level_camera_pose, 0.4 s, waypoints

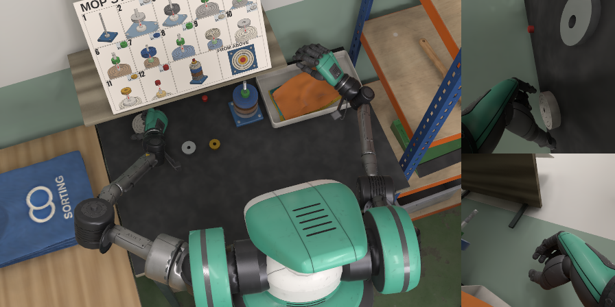R 146 1575 1011, -78 34 53, -24 -94 24, 20, tips 15 29 124, 21 64 125, 4 65 125, -12 64 122, -28 67 109. L -334 1679 861, -65 65 40, -52 0 -85, 67, tips 15 9 124, 15 -103 125, 7 -43 74, -10 -40 66, -21 -39 59. Base. Camera 1709, -4 91 41, 100 4 0
R537894503422534553476406524020t500500500i500500500m500500500r500500500l500500500 L417920465435565540448500415067t500500500i500500500m500500500r500500500l500500500 B500500500

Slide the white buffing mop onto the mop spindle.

R536894503 L416924466435565541447500415067
